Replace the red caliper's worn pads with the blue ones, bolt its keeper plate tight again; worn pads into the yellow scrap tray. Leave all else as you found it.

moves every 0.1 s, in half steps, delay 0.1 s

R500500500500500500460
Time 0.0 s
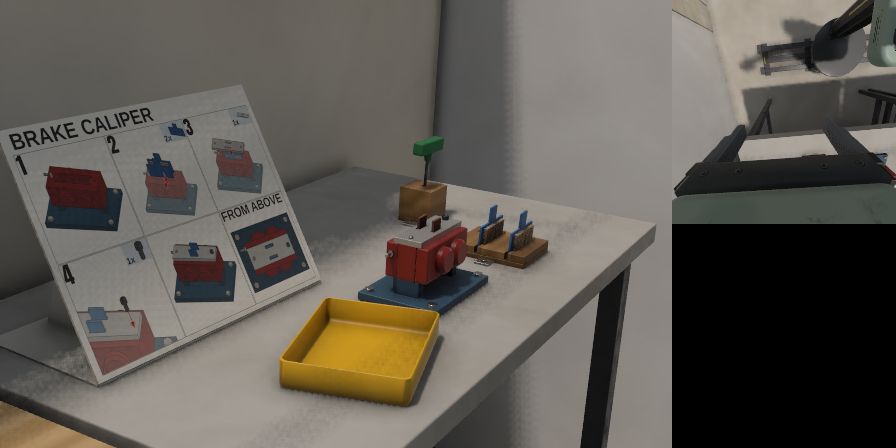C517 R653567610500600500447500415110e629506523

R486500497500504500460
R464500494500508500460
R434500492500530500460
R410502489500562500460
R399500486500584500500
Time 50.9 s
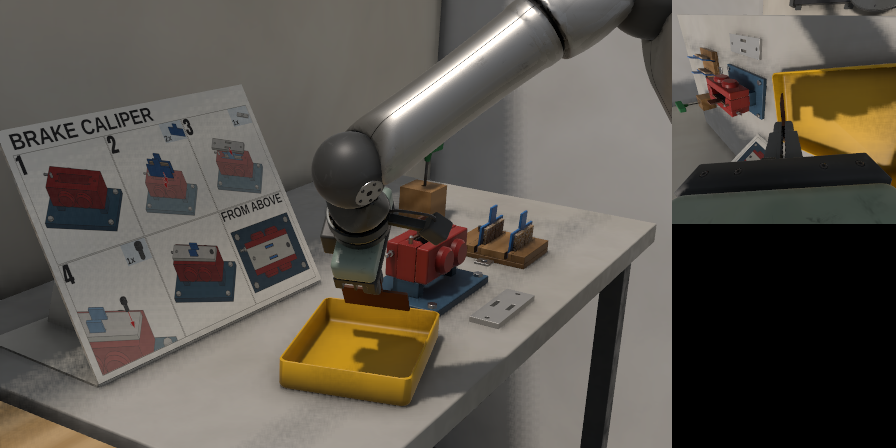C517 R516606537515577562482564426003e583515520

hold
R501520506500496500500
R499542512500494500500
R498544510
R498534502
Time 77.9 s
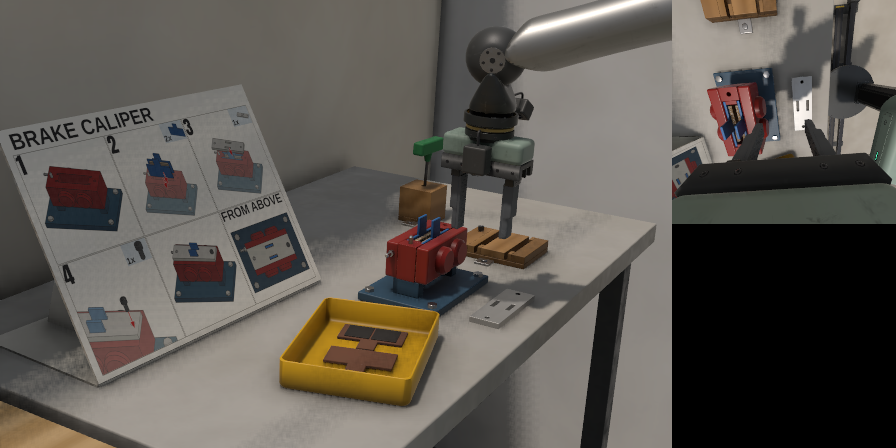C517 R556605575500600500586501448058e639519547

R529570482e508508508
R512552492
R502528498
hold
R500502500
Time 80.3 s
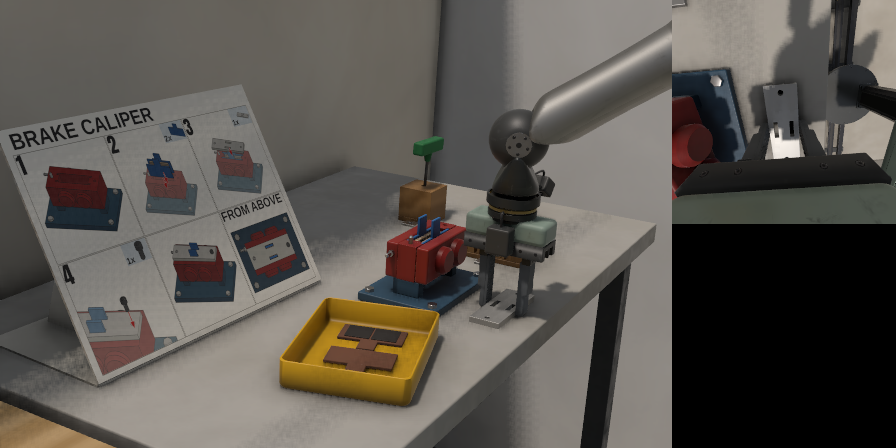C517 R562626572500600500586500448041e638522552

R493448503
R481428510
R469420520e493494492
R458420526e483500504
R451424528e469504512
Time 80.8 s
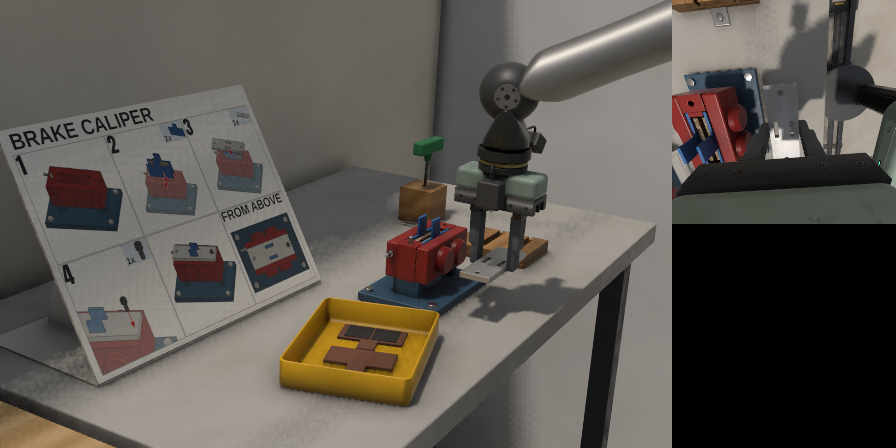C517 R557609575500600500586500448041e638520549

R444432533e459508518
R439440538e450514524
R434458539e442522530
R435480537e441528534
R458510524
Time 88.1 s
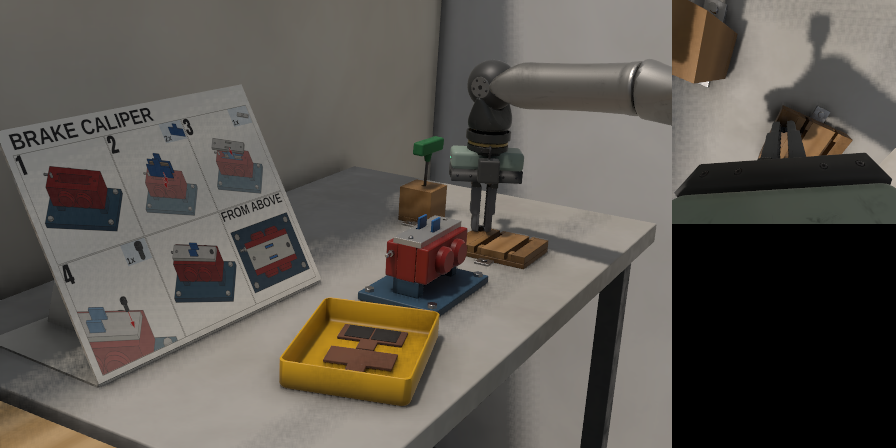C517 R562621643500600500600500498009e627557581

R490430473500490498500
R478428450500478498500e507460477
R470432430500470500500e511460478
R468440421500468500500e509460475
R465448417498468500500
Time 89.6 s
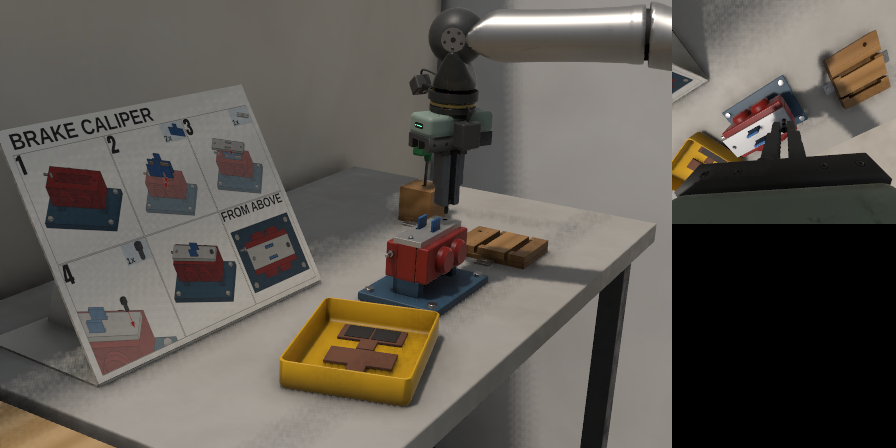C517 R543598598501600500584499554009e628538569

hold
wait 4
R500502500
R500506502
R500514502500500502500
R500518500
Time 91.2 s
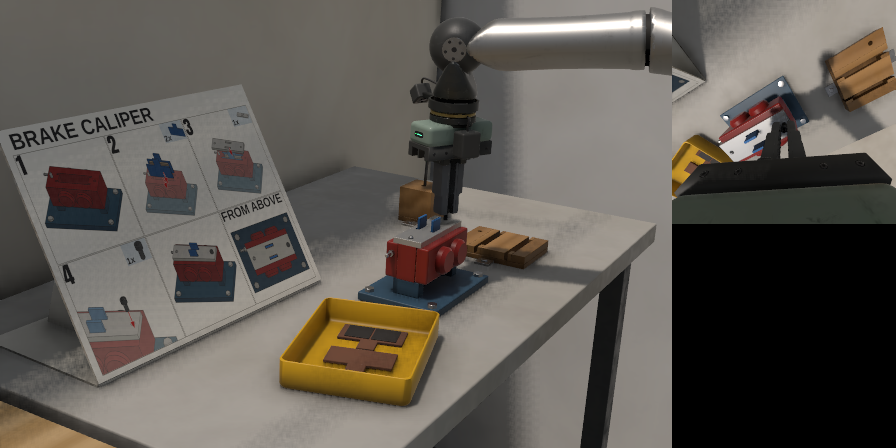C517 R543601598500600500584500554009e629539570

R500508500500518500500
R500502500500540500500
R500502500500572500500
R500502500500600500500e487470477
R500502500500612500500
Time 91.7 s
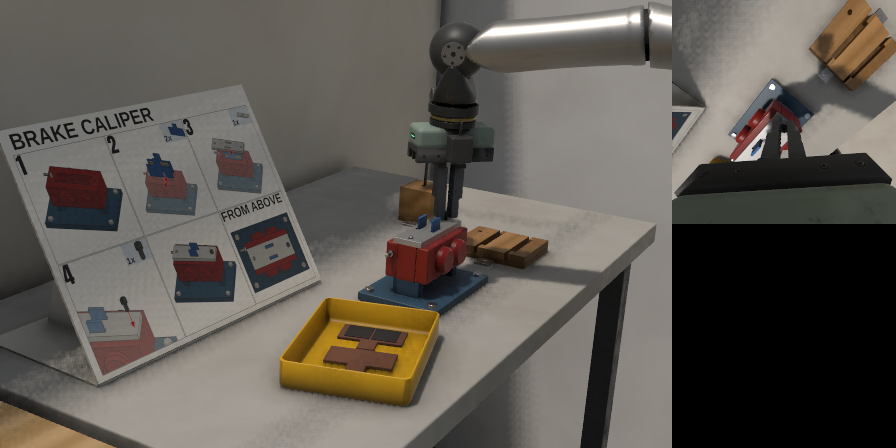C517 R543603598500600500599500515009e628536567

R498502500500616500500
R498502500500616500500e480470469
R498502500500616500500
R498502500500616500500
R498502500500616500500e478476471
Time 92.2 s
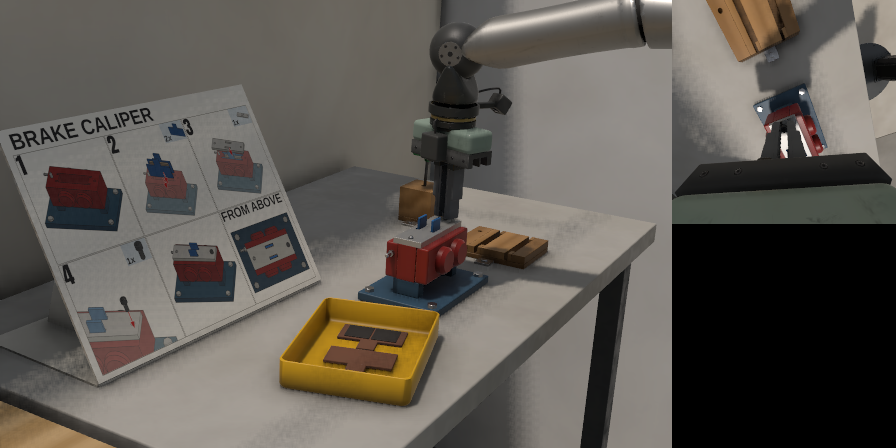C517 R543603598500600500556500417009e623527559

R498502500500616500500
R498502500500614500500
R498502502500616500500e479484475
R498502502500616500500
R498502502500614500500
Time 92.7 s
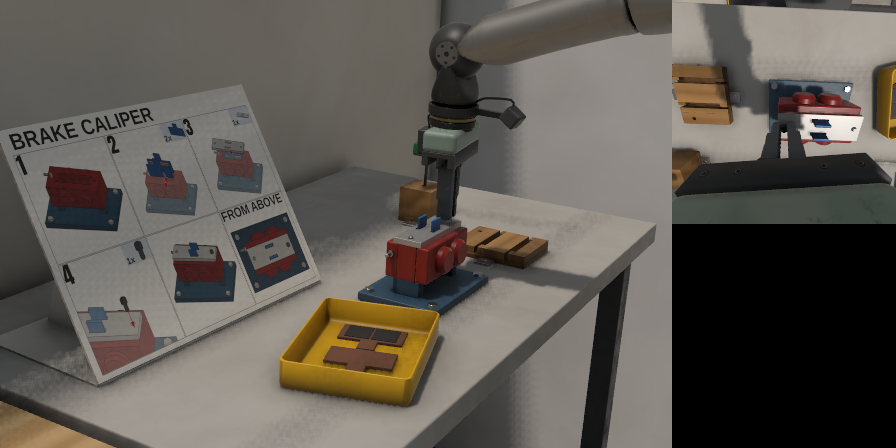C517 R543603598500600500450500413009e616521550

R498502502500616500500
R498502502500616500500e482490482
R498502502502614500500
R500502502502616500500
R500502502500616500500
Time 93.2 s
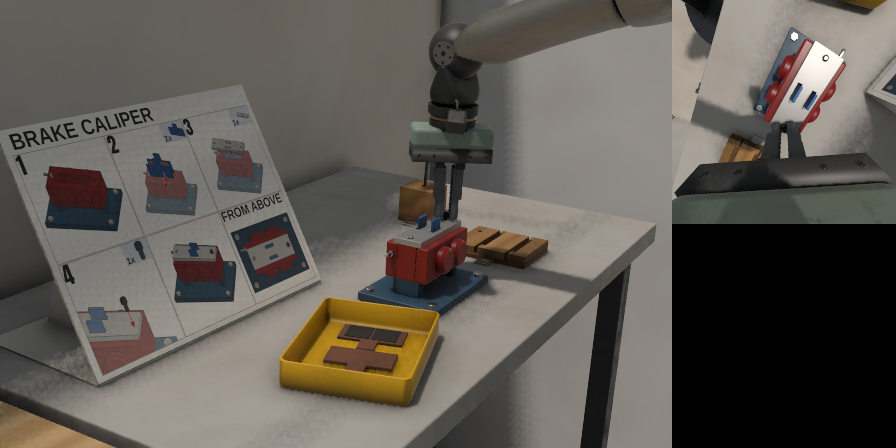C517 R543603598500600500400500507009e610517544

R500502502500614500500e485496486
R500502502500614500500
R500502502500616500500
R500502502500616498500
R500502502500616498500e485496486
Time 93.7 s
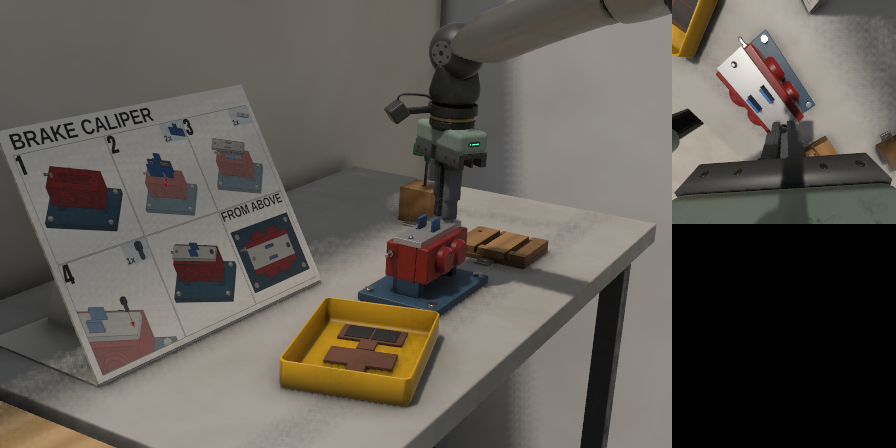C517 R543603598500600500463500593009e605515539

R500502500500616500500
R500502500500616500500
R500502500500608498500
R500500500500564498500
R500500500500522500500
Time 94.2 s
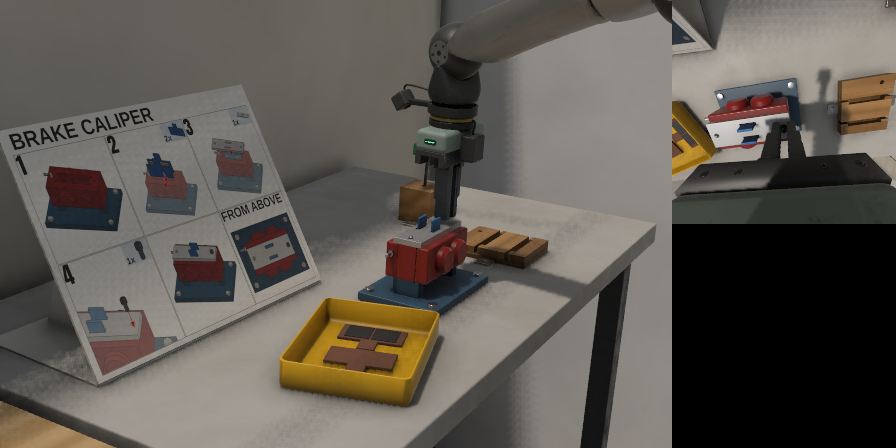C517 R543603598500600500562500579009e600515535

hold
hold
R500500500500480500510
R500500500500458500508
R500500500500426500500
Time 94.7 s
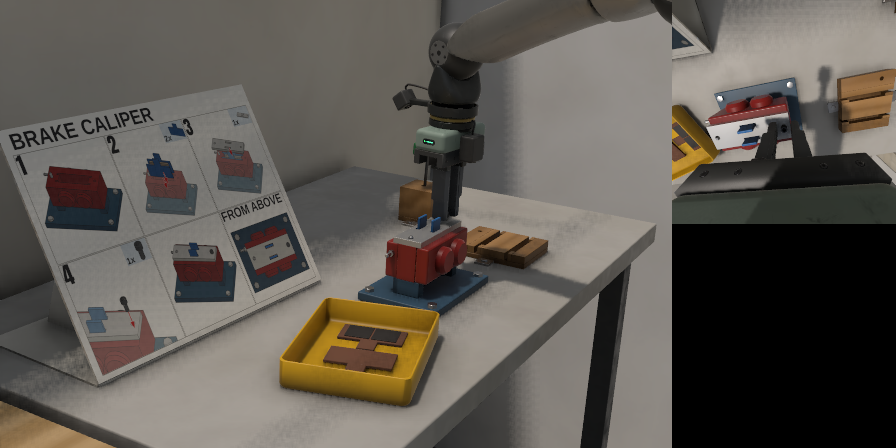C517 R543603598500600500557500582019e600514535

R500500500500398500500
R500500500500388500500e521504517
R500500500500384500500
R502500500500384500500
R500500500500384500500
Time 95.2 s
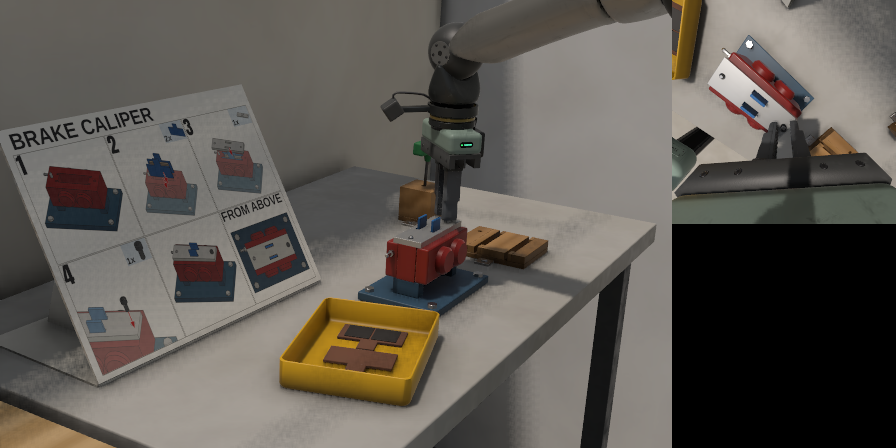C517 R543603598500600500461500592017e604515538

R500502500500384500500e520506519
R500502500500384500500
R500500500500386500500
R500498500500384500500
R500500500498384500500e522510523
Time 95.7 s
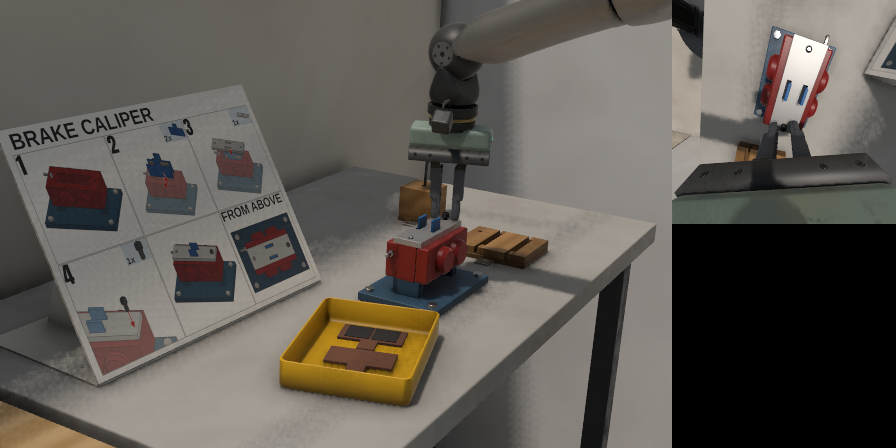C517 R543603598500600501400500505017e609516542

R500500500498386500500
R500500500500384500500
R500500500500384500500e523512526
R500500500500384500500
R500502502500384500500
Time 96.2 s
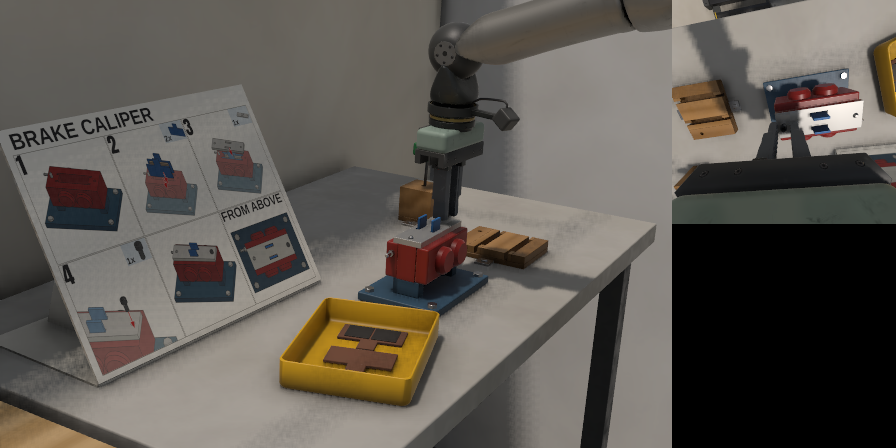C517 R543603598500600500452500412017e614519549

R498500498500386500500e523520527
R500500500500386500500
R502500500500384500500
R500500500500384500500e524526532
R500500500500384500500
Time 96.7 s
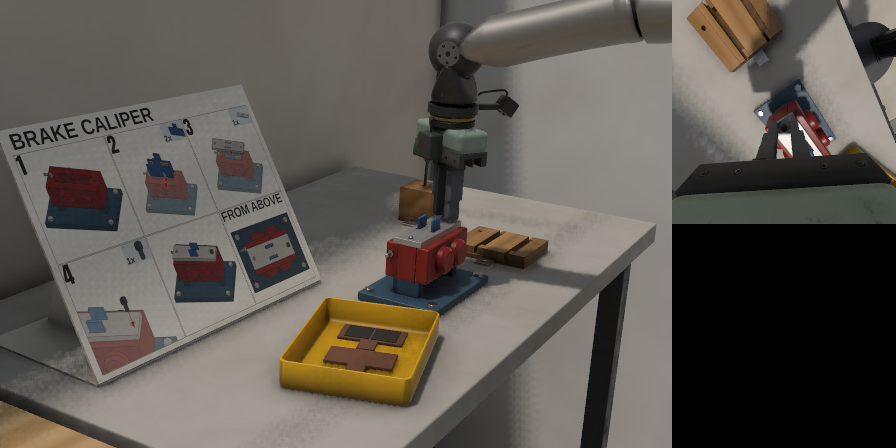C517 R543603598500600500558500419017e620525556

R500502500500384500500
R498500500500384500500e521534535
R500500500500386500500
R502502500500386500500
R500502500500396500483e514536528
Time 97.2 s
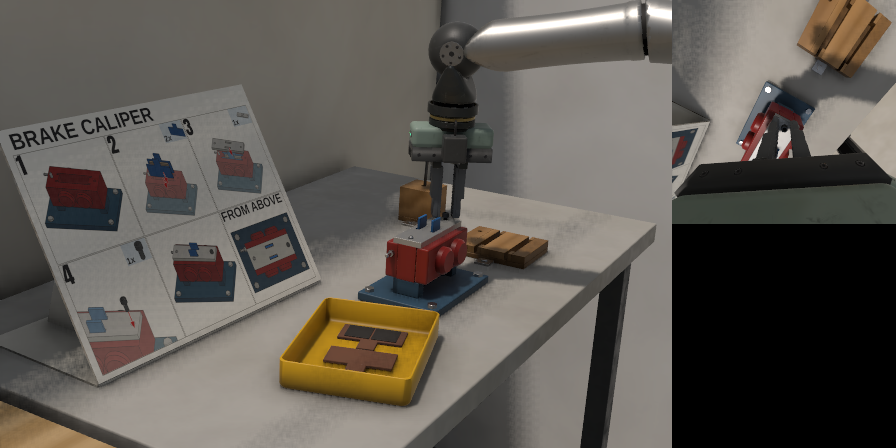C517 R543603598500600500599500516017e626533565

R500500502500452500500
R500500500500516500500
R500500500500570500500
R500500500500604500500
R500500500500614500500e484466470
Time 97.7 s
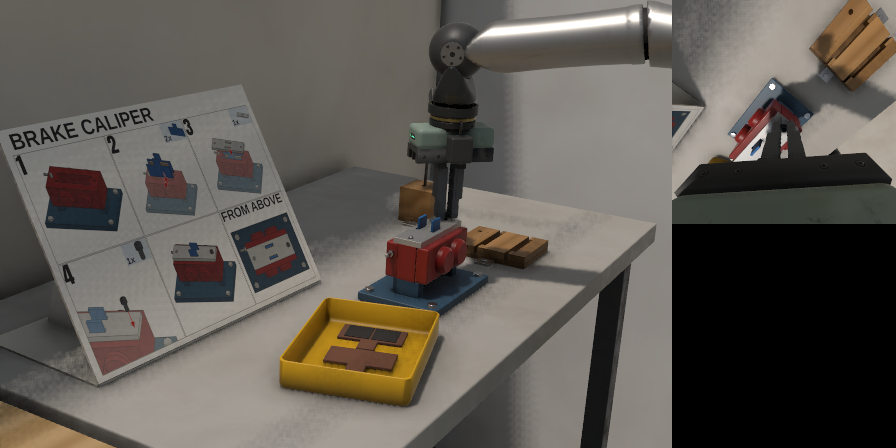C517 R543603598500600500600500503008e626533565

R500500500500616500500
R500500500500616500500
R498500500500614498500e478474471
R498500500500614498500
R498500500500616500500
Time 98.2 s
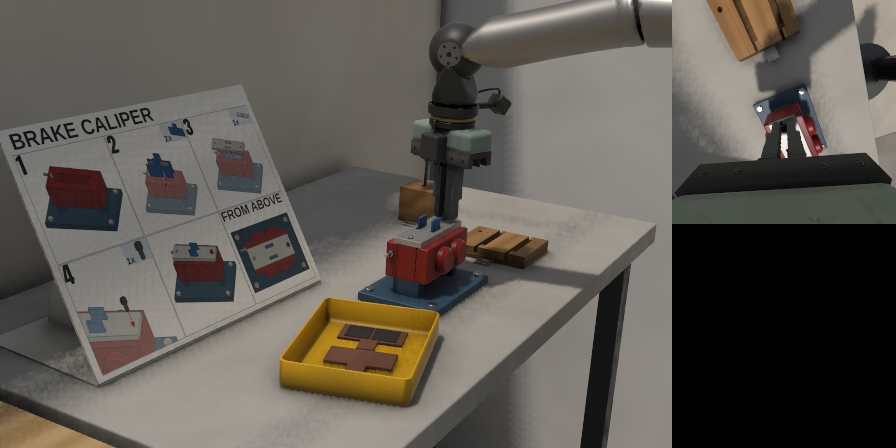C517 R543603598500600500557500418008e622526558

R500500500500616500500e478478471
R500500500500616500500
R498500500500616500500
R498500500500616500500e478486477
R498500502500616500500
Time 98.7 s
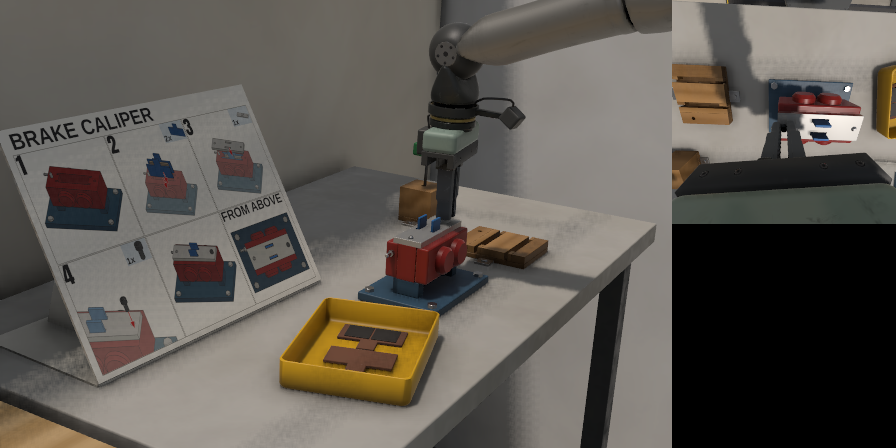C517 R543603598500600500450500413008e615520549

R500500502500616500500
R500500502500614500500
R500500502500616500500e483492482
R498500502500616500500
R500500502500616500500
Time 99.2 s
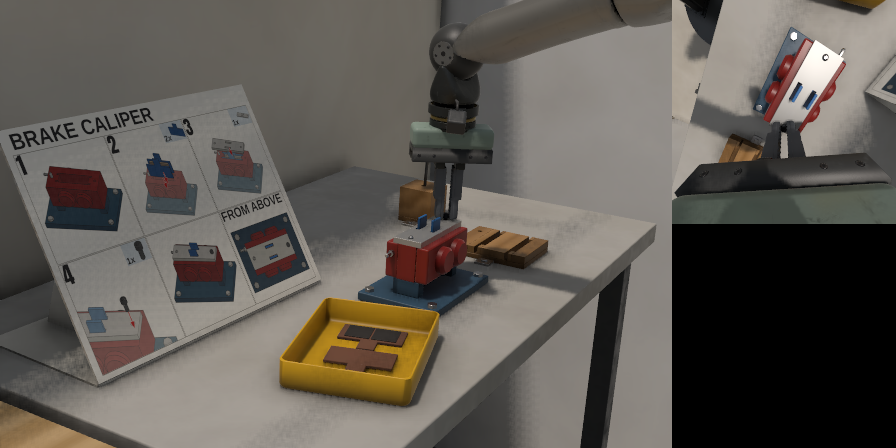C517 R543603598500600499402500519008e608517542

R500500502500616498500
R500500502500614498500e485494486
R500500502502616500500
R500500500502616500500
R500500500500616500500
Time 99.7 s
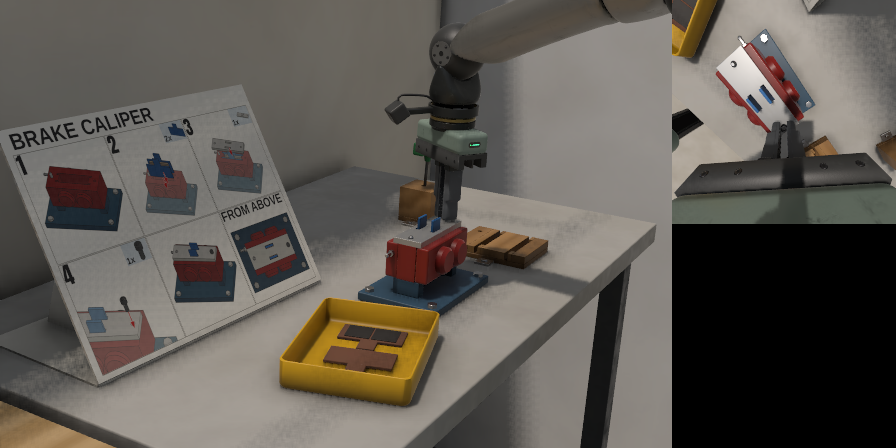C517 R543603598500600500463500593008e604515539

R500500500500616500500e486500489
R500500500500614498500
R500500500500608498500
R500500500500566500500
R500500500500522500500
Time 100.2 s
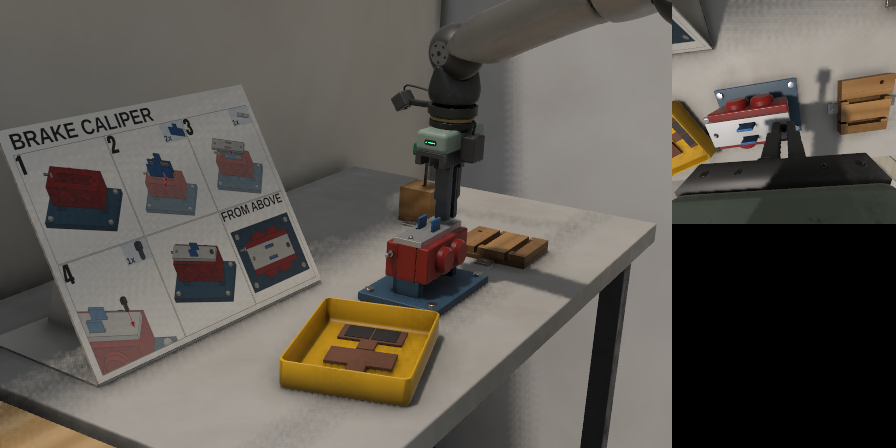C517 R543603598500600500564500577008e599515534

hold
hold
R500500500500482500510
R500500500500458500508
R500500500500426500500
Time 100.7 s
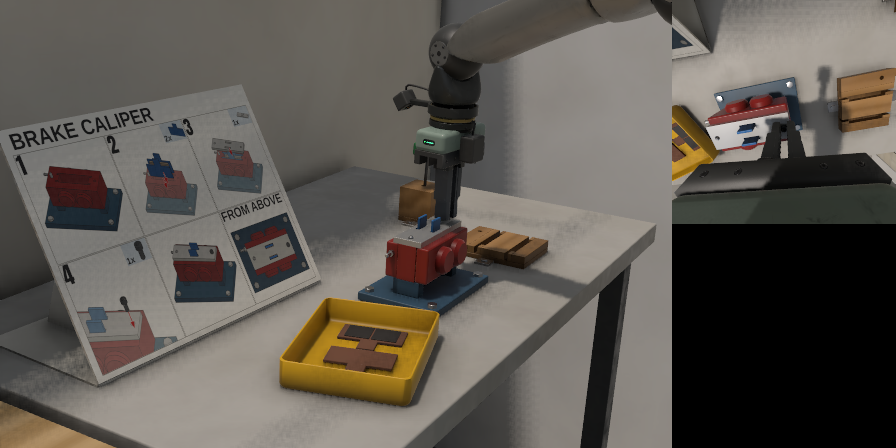C517 R543603598500600500557500582018e600515534

R500500500500398500500e517502516
R500500500500386500500
R500500502500386500500
R498500500500386500500
R500500500500384500500e520504519
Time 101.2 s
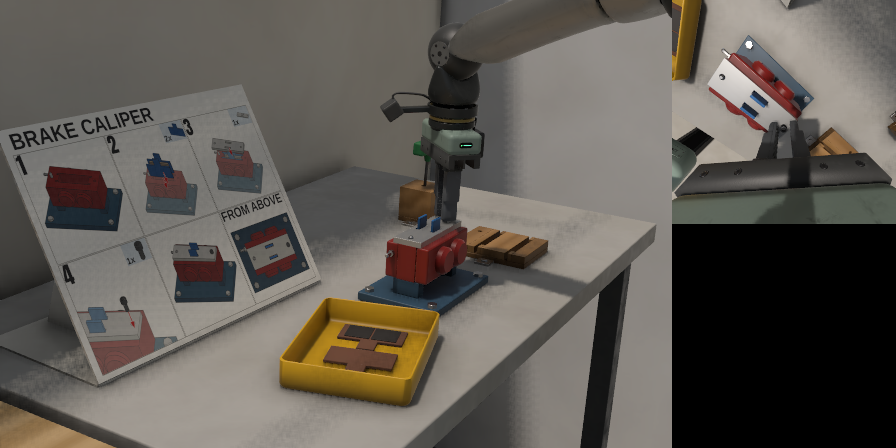C517 R543603598500600500452500588016e604515538

R502500500500384500500
R502500500498384500500
R498500500498384500500
R500500500500384500500e522510521
R500502500500386500500
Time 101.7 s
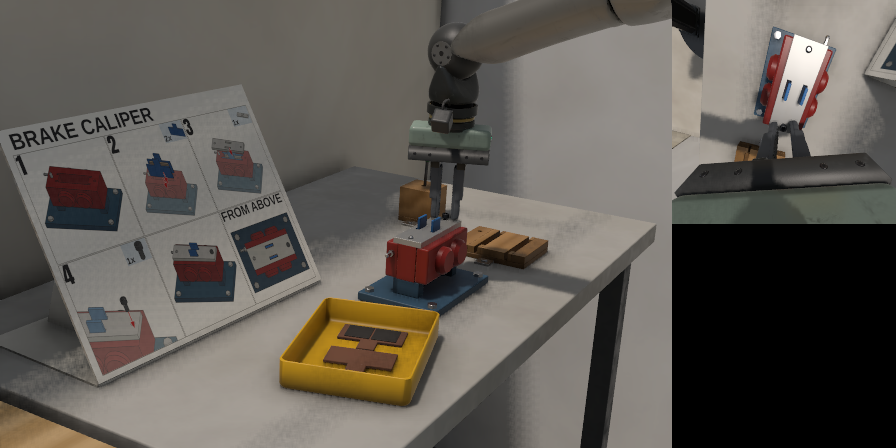C517 R543603598500600500400500494016e610517544

R500500500500386500500
R498500500500384500500
R502500500500384500500e525514528
R502500500500384500500
R500500500500384500500
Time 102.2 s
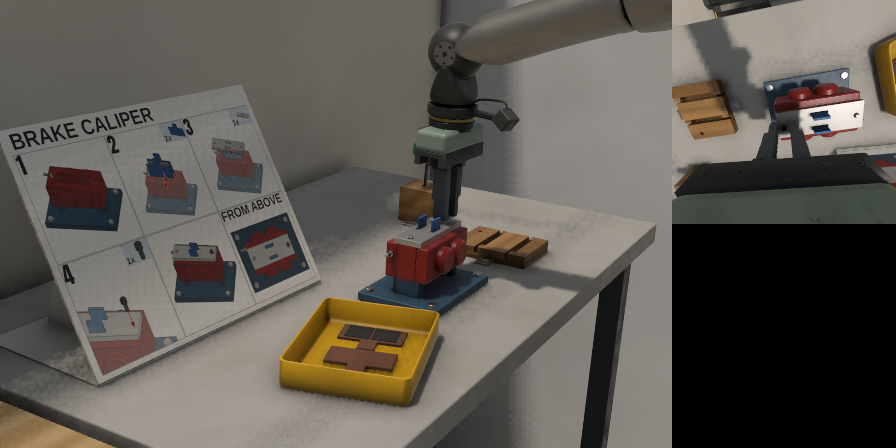C517 R543603598500600500451500413016e614520549

R498500500500384500500
R500502500500384500500e524522532
R500502500500384500500
R500500500500386500500
R500500500500386500500e521530533
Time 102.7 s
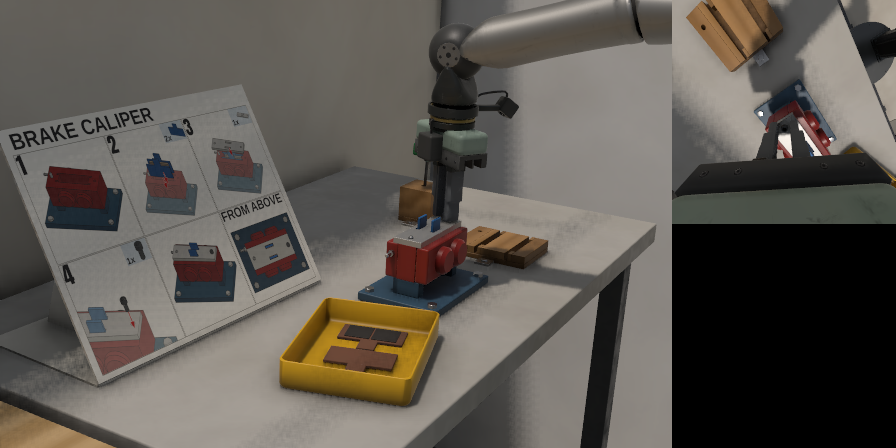C517 R543603598500600500558500418016e621525556

R500500500500384500500
R500500500500384500500
R500500498500384500500e517534532
R500502500500384500500
R500502502500396500484
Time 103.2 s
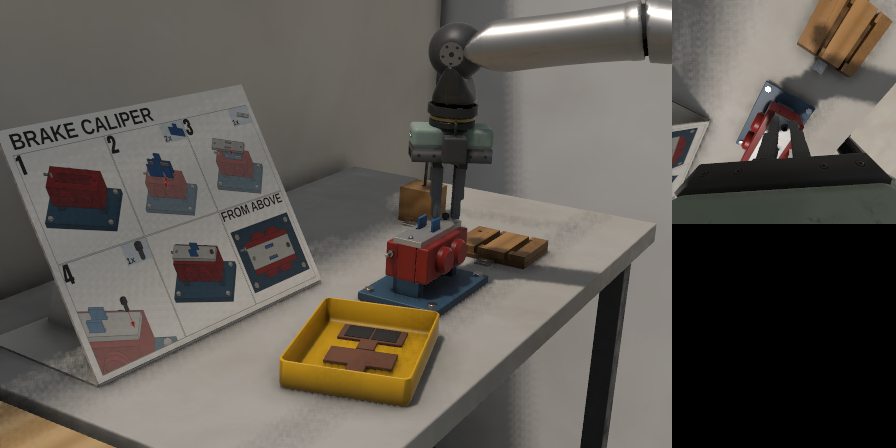C517 R543603598500600500599500517016e626533565

R500500500500452500500
R500500500500516500500
R500500500500570500500e493482486
R500500500500602500500
R500500500500614500500
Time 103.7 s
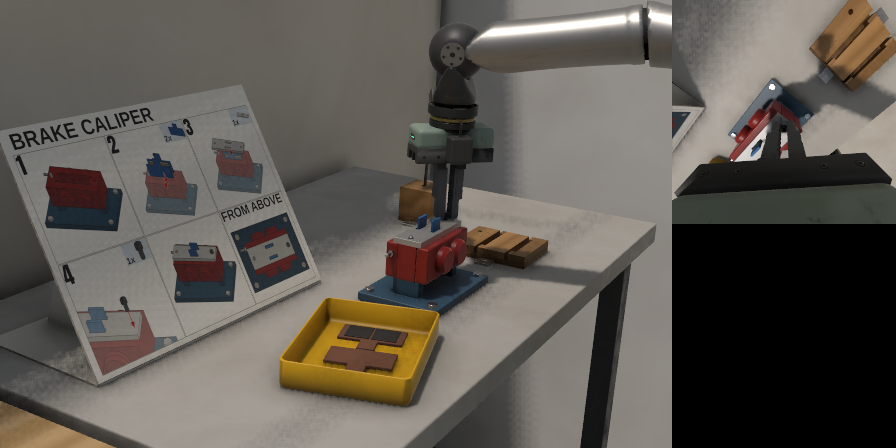C517 R543603598500600500599500515009e627535567

R498500500500616500500e480468469
R498500500500616500500
R498500500500616500500
R498500500500616500500e478474471
R498500500500614500500
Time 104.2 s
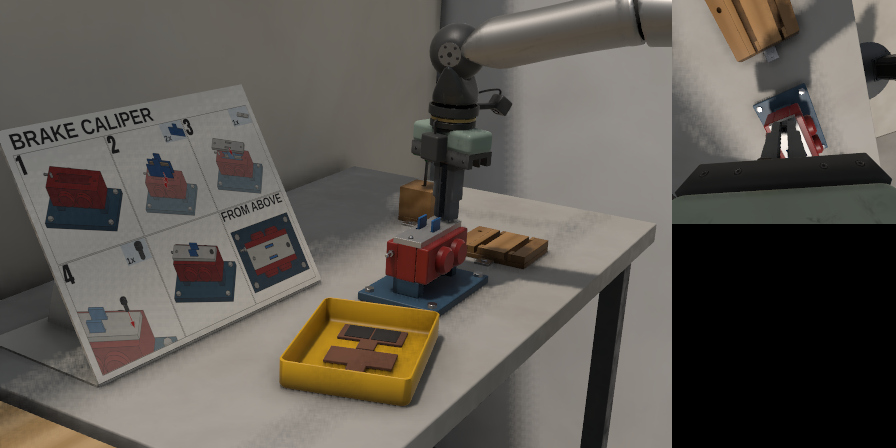C517 R543603598500600500556500417009e622526558

R498500500500614500500
R498500500500616500500
R498500502500616500500e478486477
R498500502500616500500
R498500502500616500500
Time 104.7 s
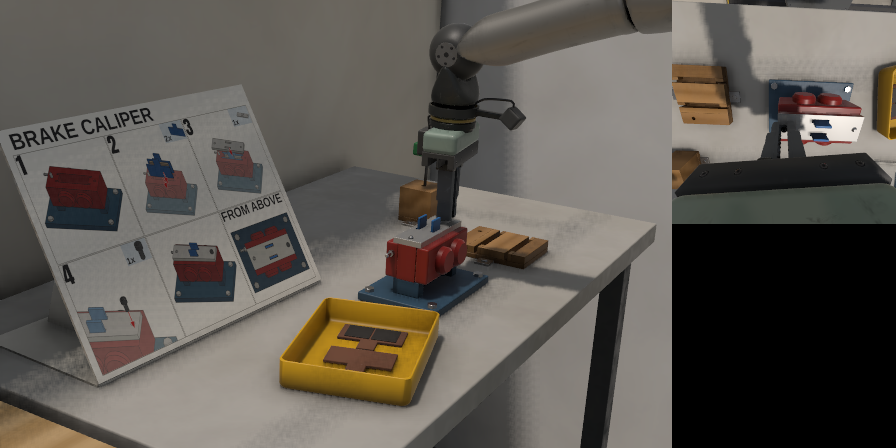C517 R543603598500600500450500414009e616520550

R498500502500614500500
R498500502500614500500e482492482
R498500502500616500500
R500500502500616500500
R500500502502616500500
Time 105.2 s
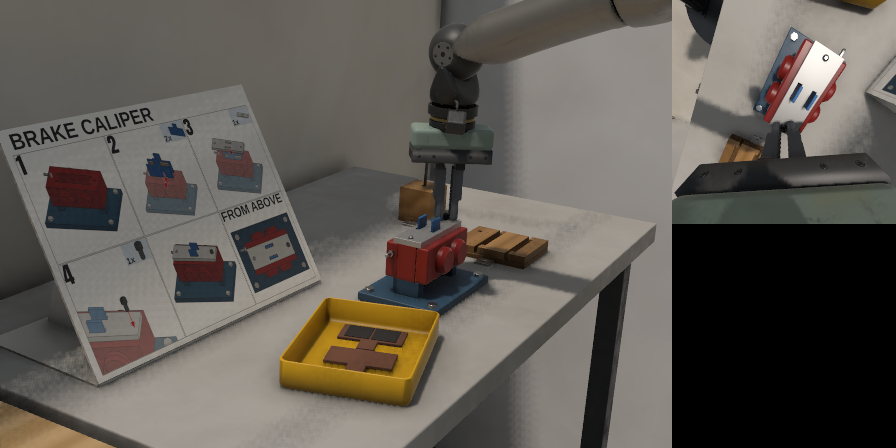C517 R543603598500600499400500507009e609517543

R500500502500616500500e485494484
R500500502500616500500
R500500502500616500500
R500500502500614498500
R500500502500614498500e487498487
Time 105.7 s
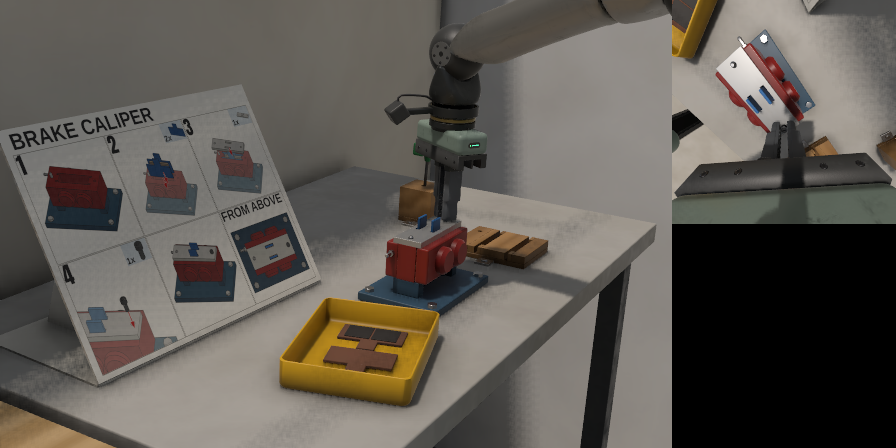C517 R543603598500600499463500593009e604515538

R500500500500616500500
R500500500502616500500
R500500500500608498500
R500500500500566500500
R500500500500522500500
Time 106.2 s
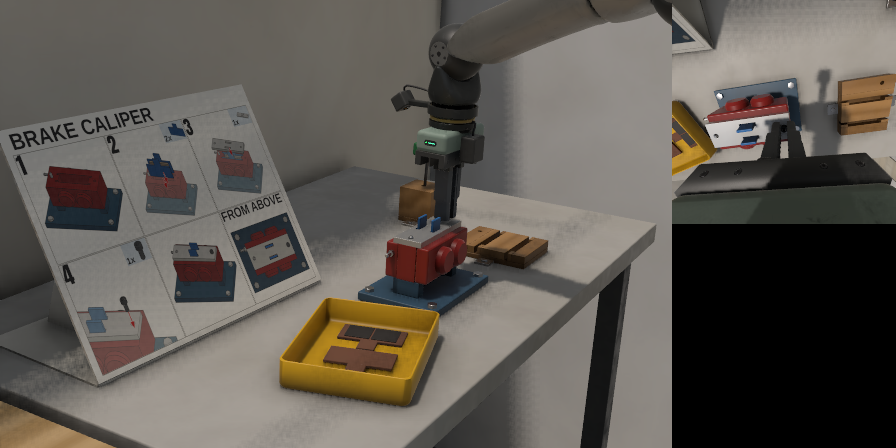C517 R543603598500600500562500579009e600515534

hold
hold
R500500500500482500510
R500500500500458500508
R500500500500428500500e513500513
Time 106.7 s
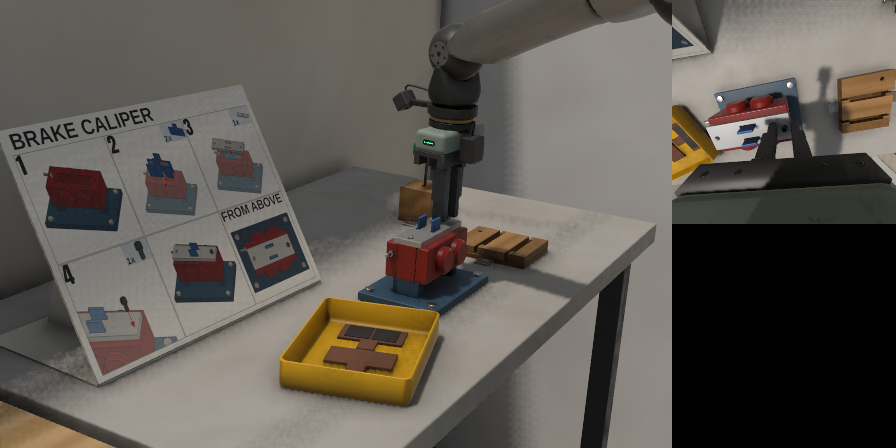C517 R543603598500600500557500582019e599515534

R500500500500398500500
R502500500500386500500
R500500500500384500500
R500500500500384500500e520506519
R500500500500386500500
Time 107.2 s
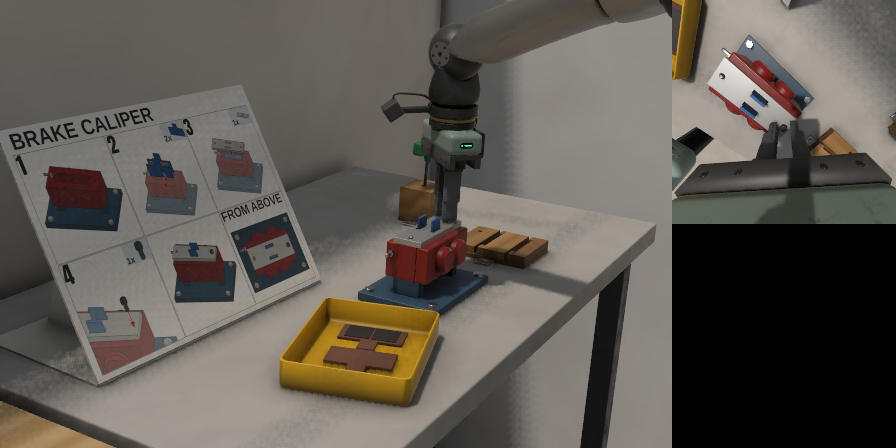C517 R543603598500600500461500592017e603515537

R500500500500384500500
R498500500500384500500
R500500500500384500500e520508521
R500500500500384500500
R502502500500386500500
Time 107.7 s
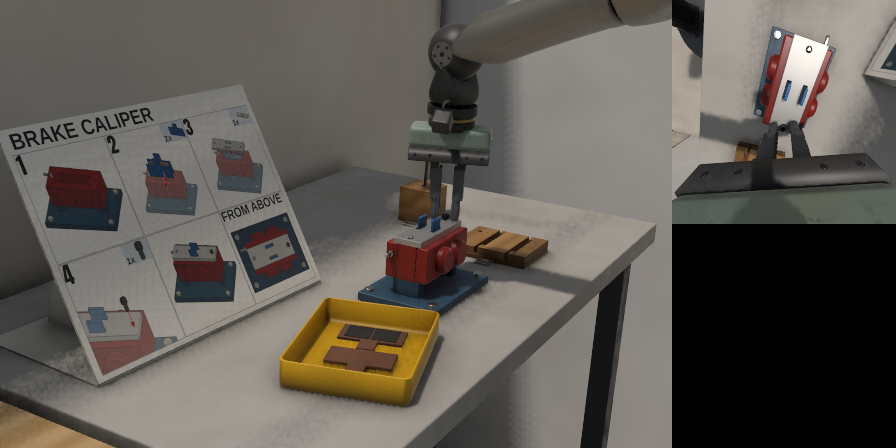C517 R543603598500600500400500505017e608517542

R500500498498384500500
R500500500500384500500e523512527
R500500502500384500500
R500500500500384500500
R498500498500384500500e523518527
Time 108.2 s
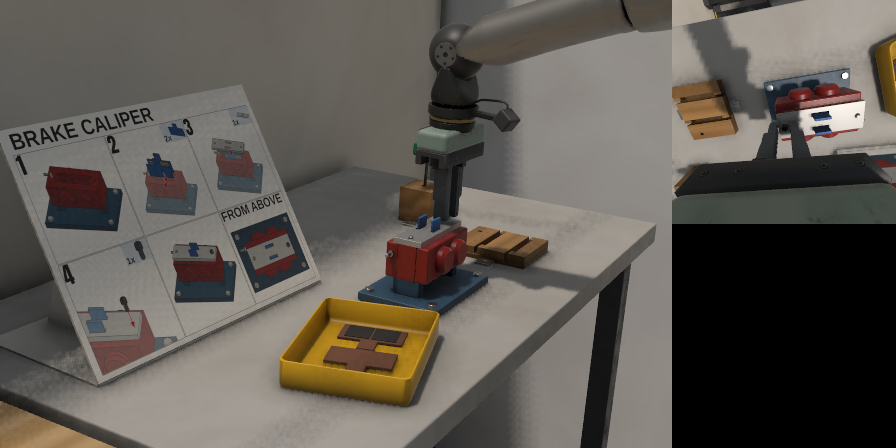C517 R543603599500600500452500412017e614519549

R500500500500384500500
R502502502500386500500
R498500500500386500500
R500500498500384500500e524526532
R500500500500384500500
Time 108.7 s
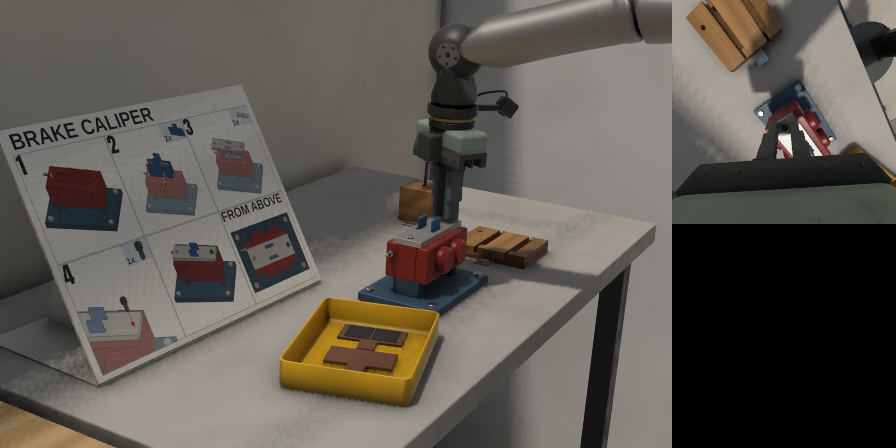C517 R543603598500600500558500418017e620525556

R502500500500384500500
R500500500500386500500e521534533
R500502500500386500500
R500502500500384500500
R498500500500394500483
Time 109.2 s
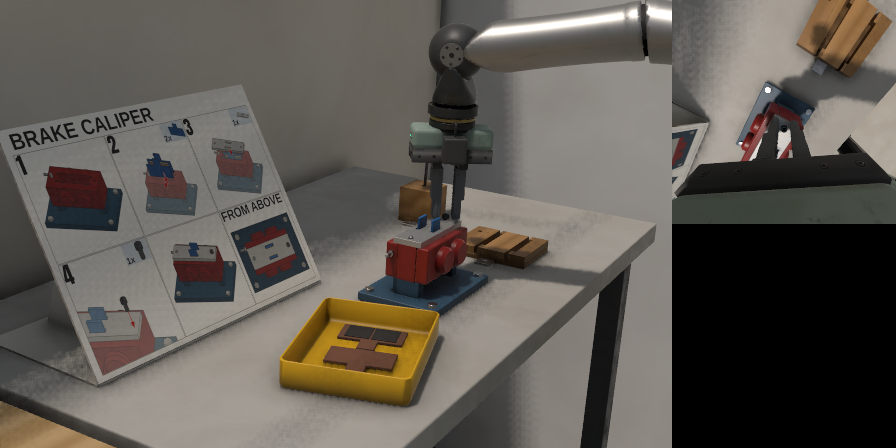C517 R543603598500600500599500516017e626533565

R500500500500452500500
R500500500500518500500e500498500
R500500500500570500500
R500500500500602500500
R498500500500614500500e484468470
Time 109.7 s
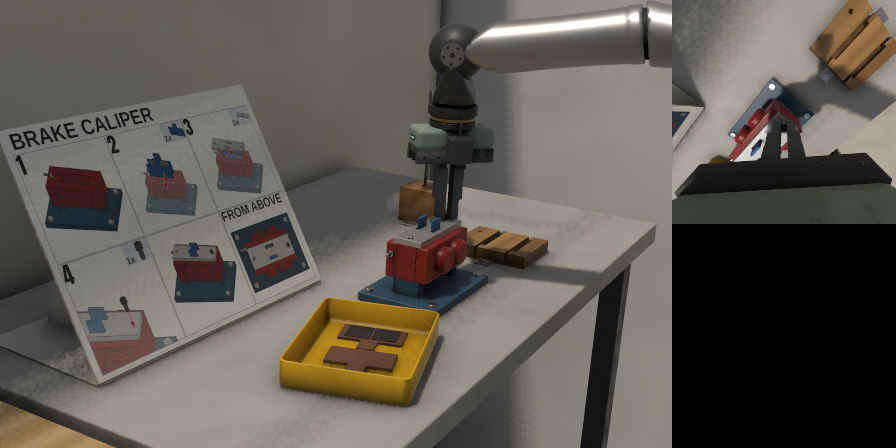C517 R543603598500600500599500515008e627535567

R500500500500616500500
R500500500500616500500
R500500500500616500500
R498500500500614498500e478476471
R498500500500616498500
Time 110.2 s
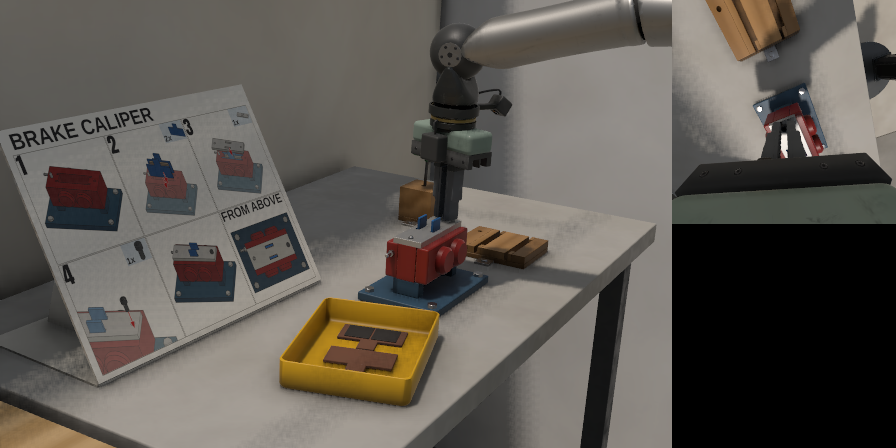C517 R543603598500600500556500417008e622526557

R498500500500616500500
R498500500500616500500e479482475
R498500502500616500500
R498500502500614500500
R498500502500614500500
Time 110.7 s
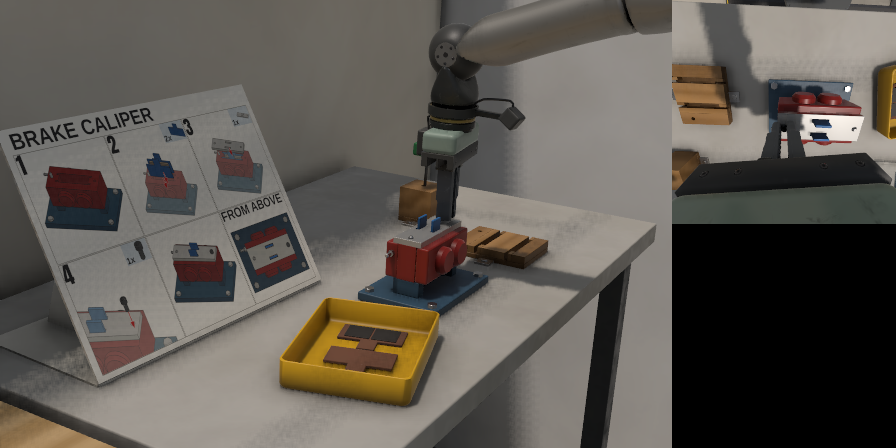C517 R543603598500600500450500413008e615520550

R498500502500616500500e480488477
R500500502502616500500
R500500502502616500500
R500500502500616500500e483494484
R500500502500616500500
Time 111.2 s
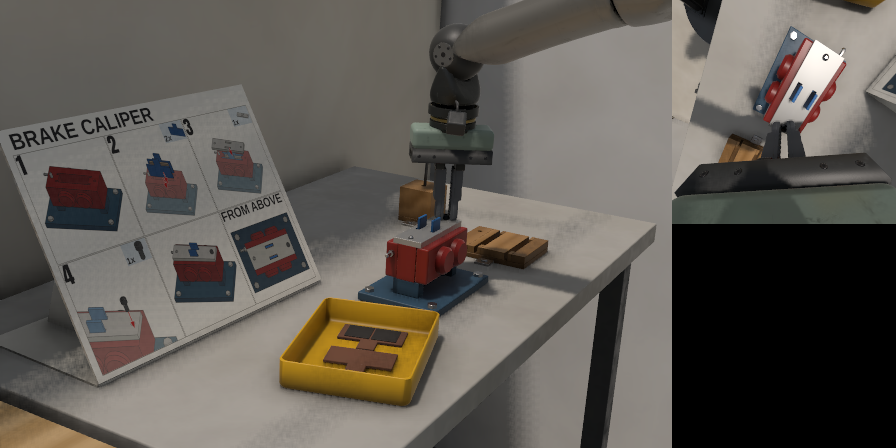C517 R543603598500600500400500508008e609517543

R500500502500614500500
R500500500500614498500
R500500500500616498500e485496486
R500500502500616500500
R500500502500616500500
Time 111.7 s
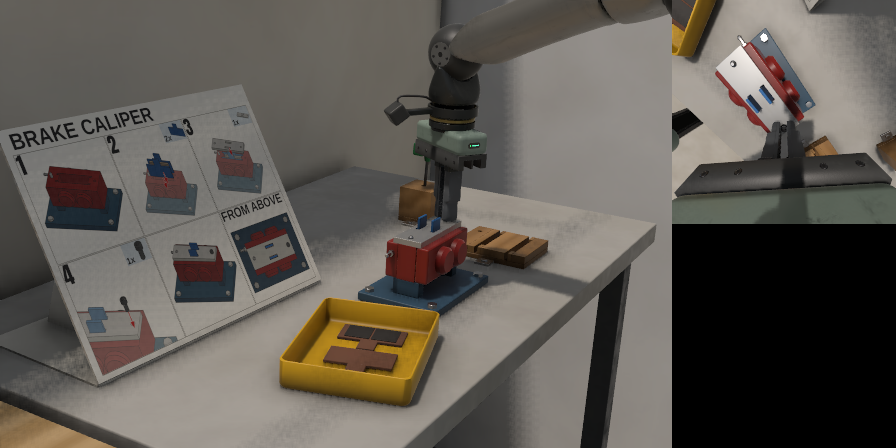C517 R543603598500600500463500593008e604515539

R500500502500616500500
R500500500502616500500
R500500500502606498500e488498489
R500500500500566498500
hold
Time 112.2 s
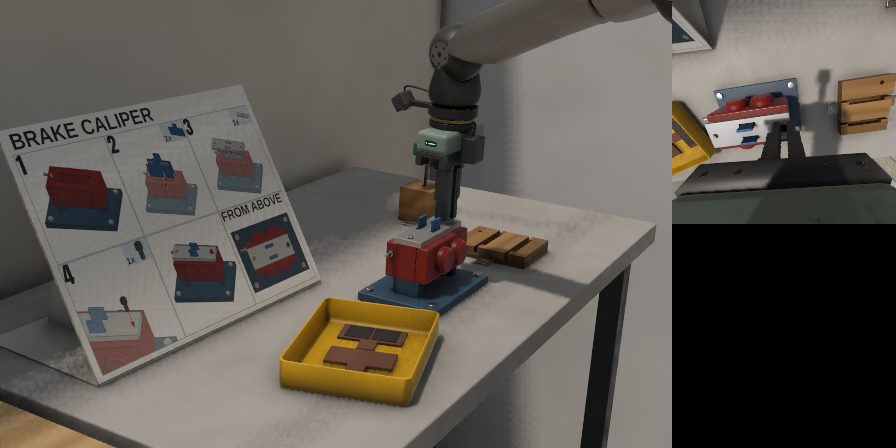C517 R543603598500600500562500579008e600514535

hold
R500500500500500500500
R500500500500498500510
R500500500500482500508
R500500500500460500500
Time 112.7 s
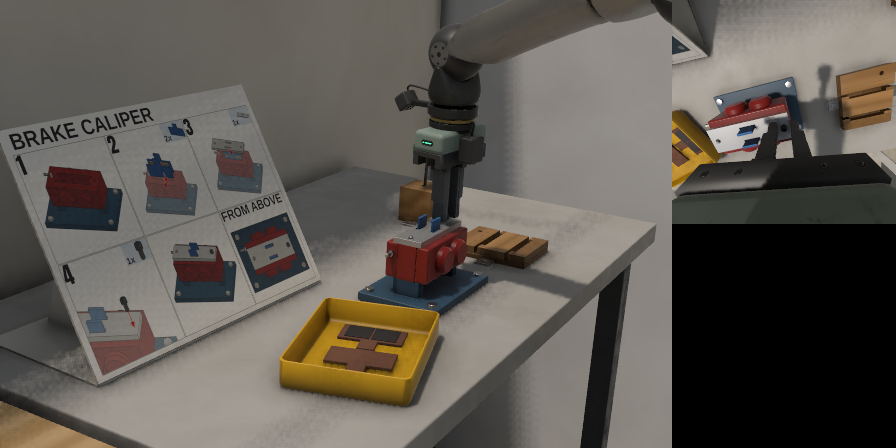C517 R543603598500600500563500578017e600515534

R500500500500428500500
R500500500500400500500
R500500500500386500500
R500500500500384500500e518504518
R500500500500384500500
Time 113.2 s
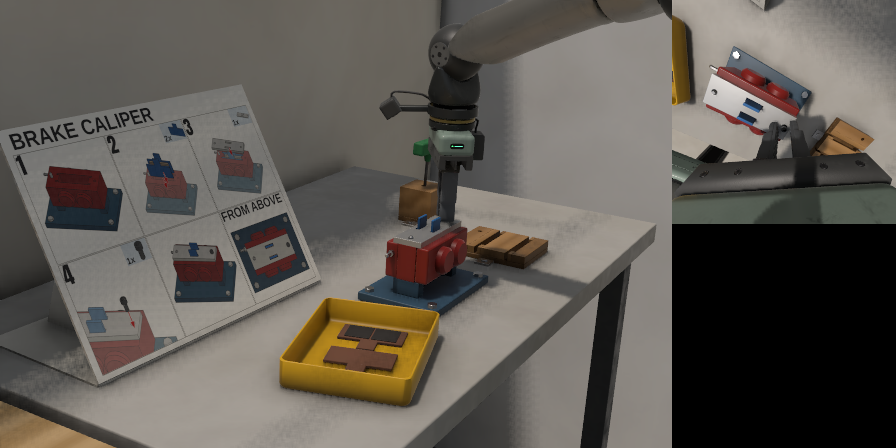C517 R543603598500600500483500599016e602515536

R500500502500384500500
R498500500498384500500
R500500500498384500500e520508521
R502500500500386500500
R502500500500386500500
